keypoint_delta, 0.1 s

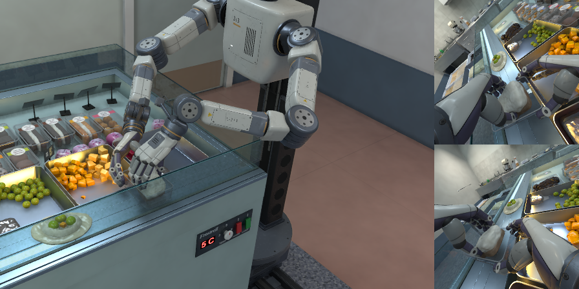R -152 830 1161, 55 47 -69, -78 0 -63, 85, tips 15 -1 124, 21 100 125, 4 97 125, -13 96 122, -28 93 108. L -120 808 1118, -3 100 2, 78 1 63, 53, tips 15 -13 125, 21 -81 125, 4 -80 125, -13 -82 122, -28 -85 109. Camera 938, 5 52 85, 100 -9 0

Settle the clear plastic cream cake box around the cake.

R500500500489501490513500508t500503500i500497501m500499500r500502500l500500500 L499500499508500506494500495t500504500i500497500m500493501r500500500l500500500
